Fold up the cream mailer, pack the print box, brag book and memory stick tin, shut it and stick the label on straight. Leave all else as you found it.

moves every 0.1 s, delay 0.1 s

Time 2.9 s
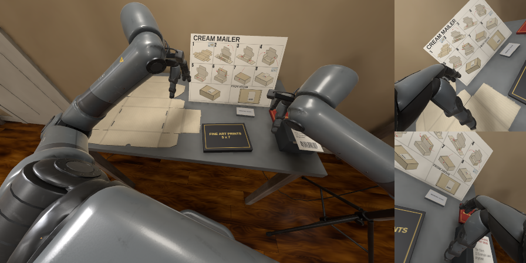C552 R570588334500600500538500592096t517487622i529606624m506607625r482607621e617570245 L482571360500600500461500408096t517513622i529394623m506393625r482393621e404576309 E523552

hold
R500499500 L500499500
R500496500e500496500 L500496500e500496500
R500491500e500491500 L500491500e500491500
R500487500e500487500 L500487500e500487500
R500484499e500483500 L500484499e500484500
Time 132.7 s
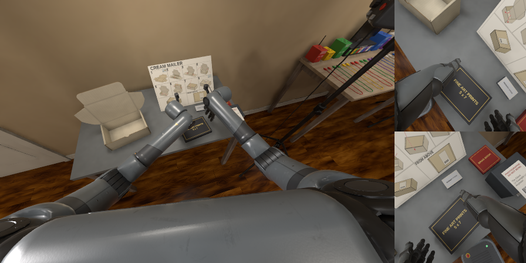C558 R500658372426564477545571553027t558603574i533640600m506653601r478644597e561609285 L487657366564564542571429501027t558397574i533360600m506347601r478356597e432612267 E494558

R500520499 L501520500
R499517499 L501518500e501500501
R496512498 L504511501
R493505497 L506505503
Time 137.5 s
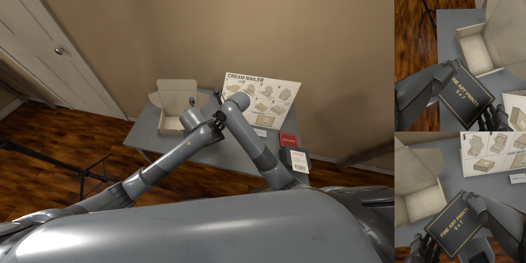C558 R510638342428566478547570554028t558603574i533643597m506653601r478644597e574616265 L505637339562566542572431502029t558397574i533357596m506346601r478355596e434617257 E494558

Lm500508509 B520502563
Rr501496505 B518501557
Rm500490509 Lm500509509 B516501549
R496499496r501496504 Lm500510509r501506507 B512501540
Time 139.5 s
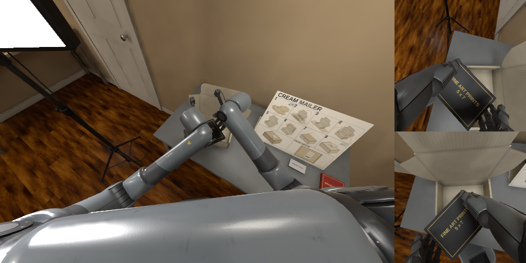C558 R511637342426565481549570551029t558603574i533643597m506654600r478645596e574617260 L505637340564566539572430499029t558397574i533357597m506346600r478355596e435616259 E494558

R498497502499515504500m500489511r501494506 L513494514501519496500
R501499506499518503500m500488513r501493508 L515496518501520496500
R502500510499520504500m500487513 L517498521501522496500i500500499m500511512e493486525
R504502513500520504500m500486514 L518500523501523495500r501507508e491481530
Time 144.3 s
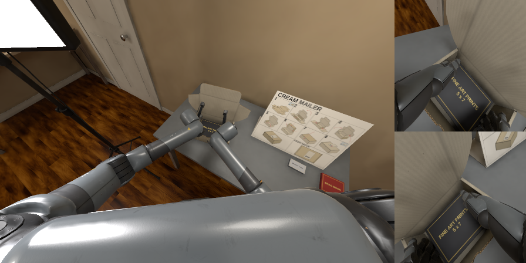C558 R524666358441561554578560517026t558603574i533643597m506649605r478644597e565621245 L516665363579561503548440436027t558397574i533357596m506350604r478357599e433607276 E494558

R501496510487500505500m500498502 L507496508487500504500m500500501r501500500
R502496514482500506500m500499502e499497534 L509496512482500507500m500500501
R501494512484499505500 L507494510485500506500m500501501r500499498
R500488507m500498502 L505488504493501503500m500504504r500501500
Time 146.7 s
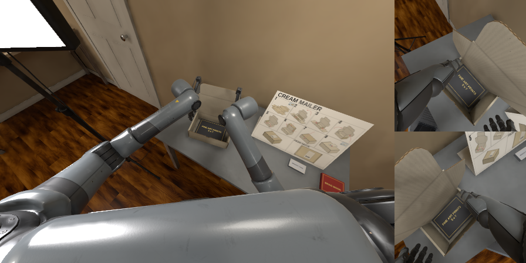C558 R527636352433563539570572505028t558603574i533643597m506653602r478644597e566620252 L510635360576563486550429450029t558397574i533357596m506347601r478356597e426598285 E494558

B488500488
B478500479
B468501474
R502498495 B459501468
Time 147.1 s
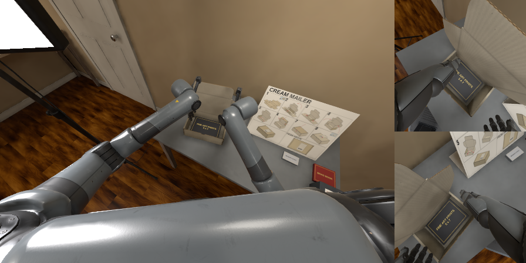C559 R527637351433563538570572504028t558603574i533643597m506653602r478644597e566620250 L510636360576563486550429451029t558397574i533357596m506347601r478356597e426598283 E494558

R501498496 B451501460
L500498498 B445501453
B440502445
L501500499 B436502439
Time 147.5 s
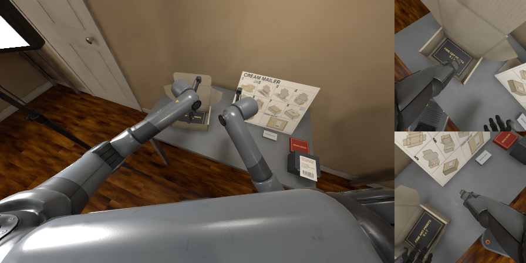C559 R527636352433563539570572505028t558603574i533643597m506653602r478644597e567620251 L510635360576563486550429451029t558397574i533357596m506347601r478356597e427598284 E494558

R501499498 B434502436
B433503434
L499499499 B434503432
B437503436
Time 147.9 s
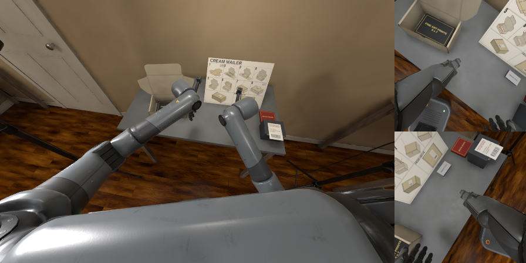C558 R527636352433563539570572505028t558603574i533643597m506653602r478644597e566620252 L511635360576563486550429450029t558397574i533357596m506347601r478356598e426598285 E494558

B440502440
B446502445
L498500501 B453501451
B461501458
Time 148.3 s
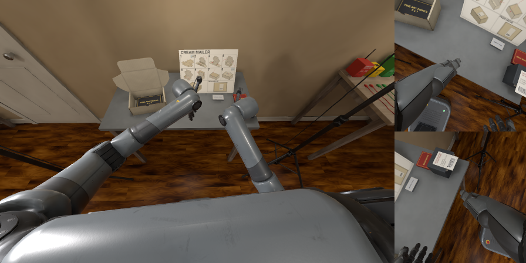C558 R527636352433563539570572505028t558603574i533643597m506653602r478644597e566620252 L511635361576563487550429450029t558397574i533357596m506347601r478356598e426598286 E494558

B469501467
L498501502 B479500477
R498501503 B489500489
R497501503 L497502503 B499500495
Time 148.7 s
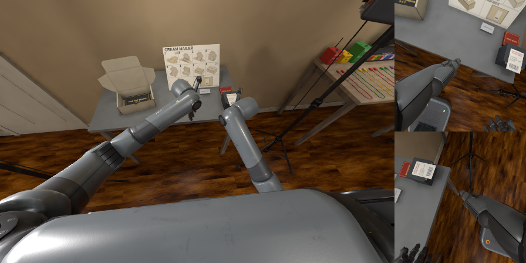C558 R527636352432563539569572505028t558603574i533643597m506653602r478644597e566620253 L510635361576563487550429450029t558397574i533357596m506347601r478356598e426598286 E494558

B509500494
B518500489
B526499482
B534499476
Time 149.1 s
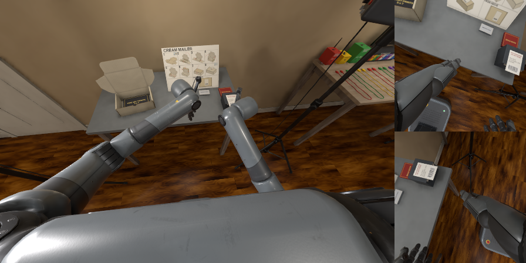C558 R527636352433563539570571505028t558603574i533643597m506653602r478644597e567620252 L510635361576563487550429450029t558397574i533357596m506347601r478356598e427598285 E494558

L502501501 B543498474
R501501502 B550498473
B555498471
B560498470
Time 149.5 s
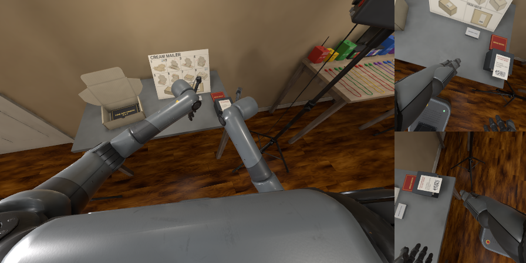C558 R527636352433563539570572505028t558603574i533643597m506653602r478644597e566620252 L510635360576563487550429450029t558397574i533357596m506347601r478356598e426598285 E494558

B565498468
B568497466
R501501501 B569497464
B569497465
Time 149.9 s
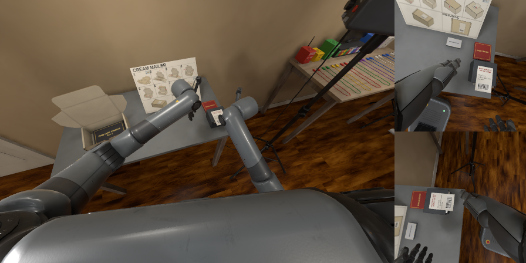C558 R527636352433563539570571505028t558603574i533643597m506653602r478644597e567620251 L510635360576563487550429450029t558397574i533357596m506347601r478356598e427598285 E494558

B569498467
B567498468
B564498468
B559498469
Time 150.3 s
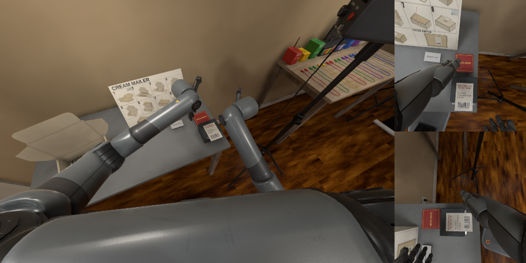C558 R527636352433563539570572505028t558603574i533643597m506653602r478644597e567620251 L510635360576563486550429451029t558397574i533357596m506347601r478356598e427598284 E494558

B554498472
B547498476
B541499481
B533499486
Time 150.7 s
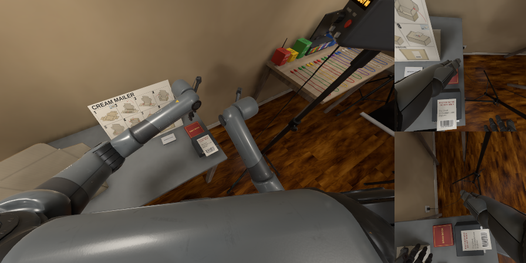C559 R527636352433563539570572505028t558603574i533643597m506653602r478644597e566620251 L510635360576563486550429451029t558397574i533357596m506347601r478356598e426598284 E494558

R498499498 B524499489
B515499492
L500498497 B507499497
hold
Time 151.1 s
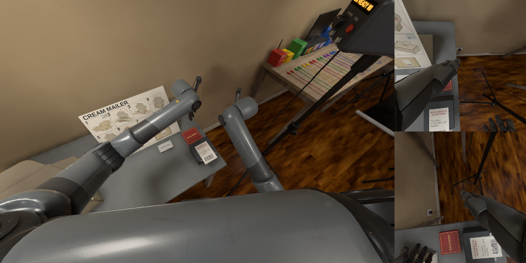C559 R527636352433563538570572505028t558603574i533643597m506653602r478644597e566620251 L510636360576563486550429451029t558397574i533357596m506347601r478356598e426598284 E494558

hold
R500499499
hold
hold
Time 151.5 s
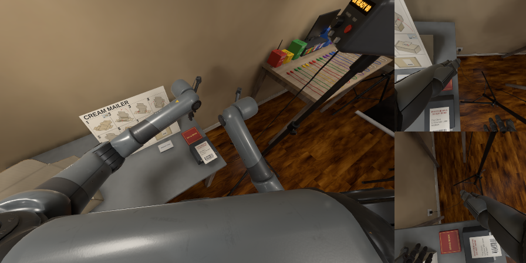C558 R527636352433563539570572505028t558603574i533643597m506653602r478644597e566620252 L510635360576563487550429450029t558397574i533357596m506347601r478356598e426598285 E494558

hold
hold
hold
hold
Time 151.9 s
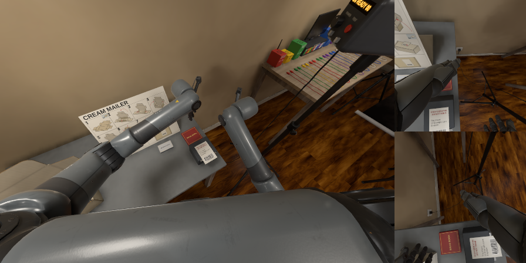C558 R527636352433563539570572505028t558603574i533643597m506653602r478644597e566620252 L510635360576563487550429450029t558397574i533357596m506347601r478356598e426598285 E494558

R484506503499488502500 L490506497500489498500 B500500500
R468512506499476505500 L480513493500477496500
R459515507499471506500 L474517491500470494500
R456516507499468506500 L473517490500468494500
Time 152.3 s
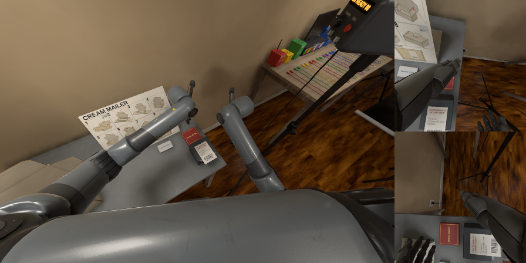C558 R515640353421559517561576523028t558603574i533643596m506653602r478644597e566620257 L503639359580559509558426466029t558397574i533357596m506347601r478356598e422605275 E494558

R455516508499467506500 L474518490500468494500
R456516509499468507500 L476518491500468494500
R458516508499470506500 L479517491500470494500e515522461
R462514507499473505500 L482515492500473495500e528523460
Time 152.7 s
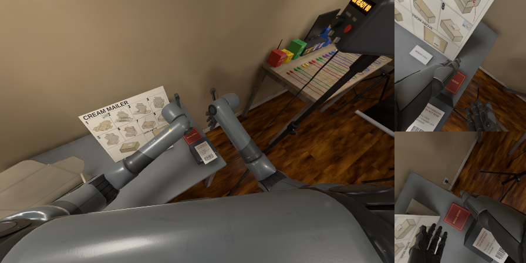C558 R495647355417551476537581545028t558603574i533643596m506653602r478644597e563616272 L492646356572551546560420495029t558397574i533357596m506347601r478356598e424615258 E494558

R477507503499483503500 L488509495499484497500e523514474
R492501501 L496503498500494499500
R499500500 L500500500500499500500
hold
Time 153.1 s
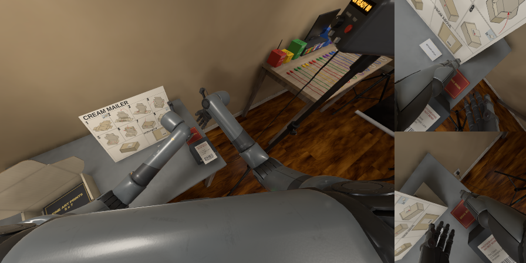C558 R489649355421549464528582550028t558603574i533643596m506653602r478644597e560613278 L489649355566550556558418504029t558397574i533357596m506347601r478356598e430618251 E494558

hold
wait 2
R500500500
R500501501 L500501500
hold
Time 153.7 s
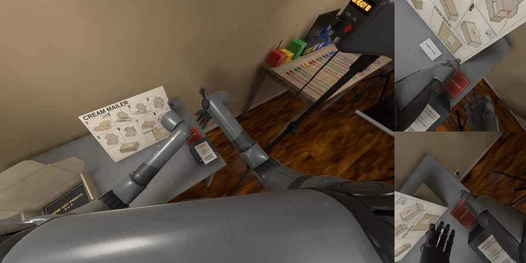C558 R489649356420549464528582550028t558603574i533643596m506653602r478644597e560613278 L489649355566550556558418504029t558397574i533357596m506347601r478356598e430618252 E494558

hold
hold
R501509498 L501509500
R501519497 L502519499
R501522498 L502523499
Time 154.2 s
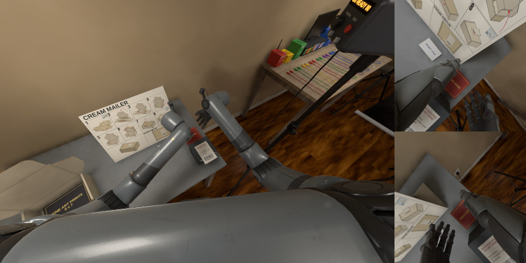C558 R490652355421549464528582550028t558603574i533643596m506653602r478644597e560614277 L490652355566550556558418504029t558397574i533357596m506347601r478356598e431618251 E494558

R500521499501500500500 L501521500
R500520498 L501520500
R499517498 L501517500
R497511497e503499501 L503511501e501499503
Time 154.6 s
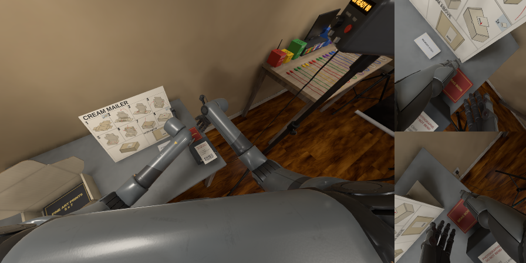C558 R490661355421549464528582550028t558603574i533643596m506653602r478644597e559615276 L490661355567550556558418504029t558397574i533357596m506347601r478356598e432619250 E494558

R494505497e506498502 L506505503e502499506
R494502496e505499502 L507503504
R494502496e503500501 L508503505
R494502496e501500500 L508503505m500503503
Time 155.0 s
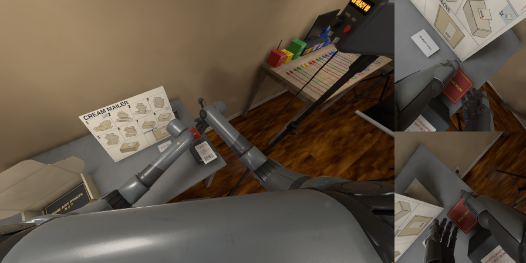C558 R487663354421549464528581551028t558603574i533643596m506654601r478644597e561614277 L492662357566551556559419504030t558397574i533357596m506345599r478356598e433618253 E494558

R493501496m500499501 L507503505m500503504
Rr500499500 Lm500504505r500501501
R497500499498500502500r500499501 L503501502502500497500
R500496501496500506500m500496504r500497503 L500496500504500493500m500505507r500503503
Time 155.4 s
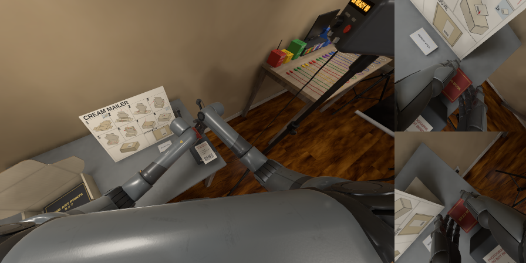C558 R486663353421550465529581551029t558603574i533643596m506656598r478646594e561614277 L494663358565552555560420505030t558397574i533357596m506344597r478353594e435618254 E494558

R504491503494500510500m500496505r500498503 L497491498507500489500m500506507r500504504
R505488504493500511500m500495506 L495488497508500488500m500507508
R504485503493500511500m500495505r500497504 L495485496508500488500
R502479501495499509500m500494507r501495506 L498478496506501490500
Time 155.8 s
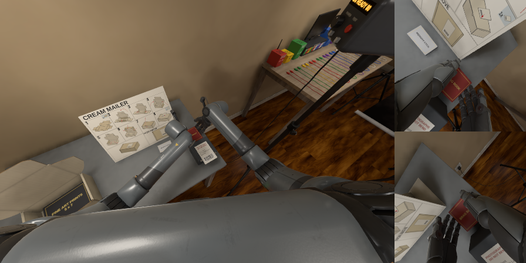C558 R488659354416539462520587545030t558603574i533643596m506656597r478647593e562613277 L491659356570540559551414499029t558397574i533357596m506346600r478354595e430619246 E494558

R500473499497499506500 L501472498m500506507r500503504e499502491
R499469498m500495506r501495506 L503468500502500496500m500507507e502501497
R499467497m500494507r501494506 L505465500
R500465492m500493508r501494506 L508464496m500507507r501504505
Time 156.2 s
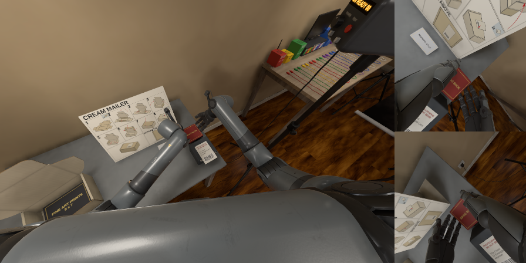C558 R490648354414534461516589542029t558603574i533643596m506655599r478646595e565613278 L490648355572535560546411497029t558397574i533357596m506346600r478355596e430620245 E494558

R502465487 L512465491m500507507
R506471480m500493508r501495506 L516469484m500507508r501505505
R510477474498499503500r501494506 L520474478e504502491
R514483468 L523481473m500508508r501505505e504503486
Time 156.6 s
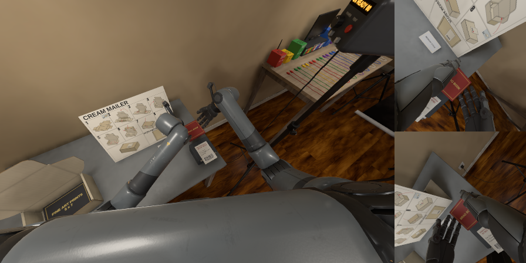C558 R494635349414535461517589543029t558603574i533643596m506654600r478645596e569614273 L494635349572535560546411497029t558397574i533357596m506346600r478355596e432620243 E494558

R515488467m500493508r501495506 L524487472m500508509e506503483
R508494477r501494507 L518492482r501505506
R500497490m500493508 L509496494502501497500
Rr501494507 Lr501506507
